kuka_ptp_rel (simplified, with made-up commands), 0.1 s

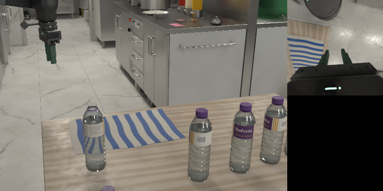R joints 9 18 84 0 77 21, 476 -127 241, 1 0 -100, 49 87 1, 40. Torso joints 343. Camera -544 -1106 608, 82 45 -36, 48 -88 -1

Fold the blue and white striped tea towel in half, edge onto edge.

PTP_REL {A1 0.64, A2 0.23, A3 0.56, A4 0.06, A5 -0.89, A6 3.38}
